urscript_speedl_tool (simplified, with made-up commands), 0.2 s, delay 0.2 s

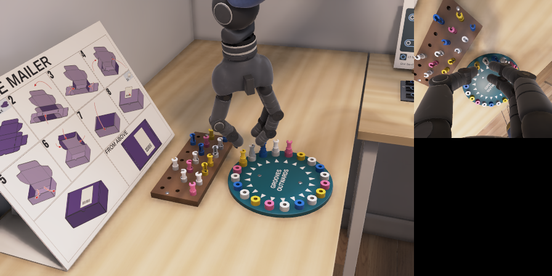R 58 460 739, 8 99 9, 97 -10 22, 20, tips 0 -22 177, 15 21 178, -15 20 178. Base. Camera 538, -3 53 85, 100 5 0

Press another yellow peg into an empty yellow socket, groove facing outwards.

speedl(in_tool([-0.008, -0.113, 0.018, 0.05, -0.07, 0.24]), a=5)
rq_move(221)
set_thumb([0.000, 0.000, 0.000])
set_index([0.000, 0.000, 0.000])
set_middle([0.000, 0.000, 0.000])
set_base([0.000, 0.000, 0.00])
